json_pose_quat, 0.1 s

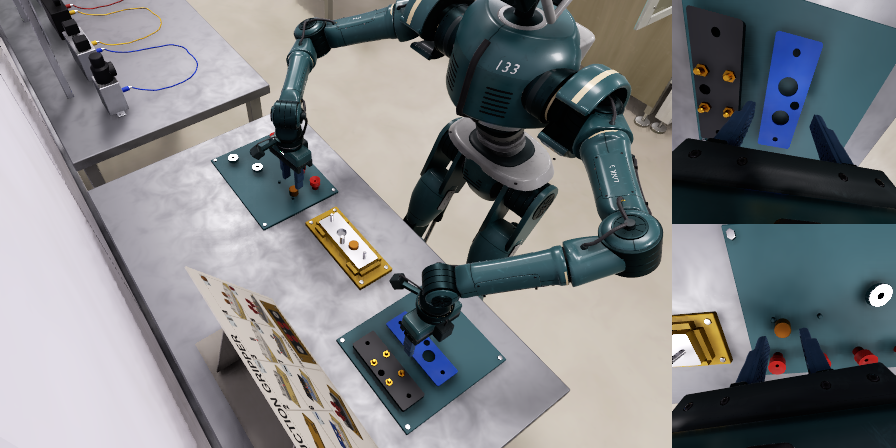R 467 -232 63, 1 0 -100, 13 -99 0, 40. L 487 302 60, 0 0 -100, -100 2 0, 72. Base. Camera 911 584 1035, -36 -51 -78, -82 58 0
{"right": {"position": [0.467, -0.232, 0.063], "rotation": [0.001, -0.998, -0.065, -0.003], "gripper": 0.040}, "left": {"position": [0.487, 0.302, 0.060], "rotation": [0.000, -0.700, 0.714, 0.002], "gripper": 0.072}, "base": [0.000, 0.000, 0.000]}

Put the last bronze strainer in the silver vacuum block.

{"right": {"position": [0.467, -0.230, 0.043], "rotation": [0.000, -0.998, -0.065, 0.003]}}
